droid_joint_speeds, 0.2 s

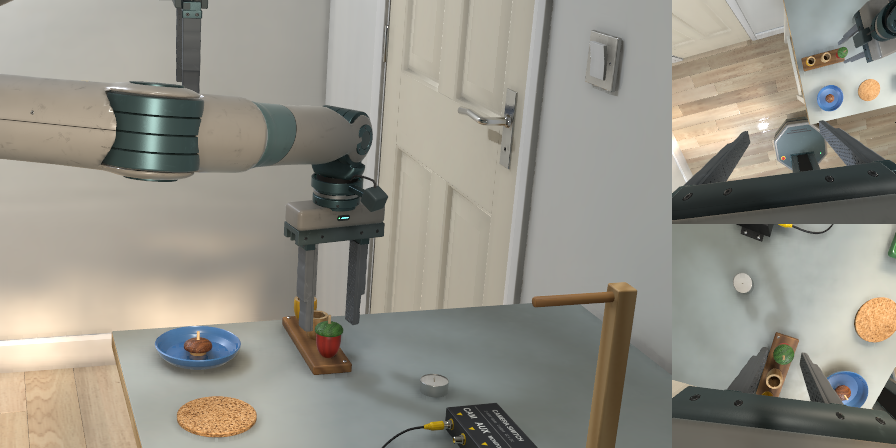R joints 90 23 -101 70 -86 80 -58, 731 -158 74, 0 0 -100, -96 -27 0, 60. L joints 112 28 -88 102 112 -98 76, 551 100 348, 0 0 -100, 0 -100 0, 128. Torso joints 682. Camera 435 -1560 673, 20 93 -31, 98 -19 5

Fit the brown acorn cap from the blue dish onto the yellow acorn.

[0.20, 0.22, -0.02, 0.78, 0.03, 0.05, 0.54, 0.53, 0.00, 0.00, 0.00, 0.00, -0.01, 0.00, 0.00, 0.00, 0.003]
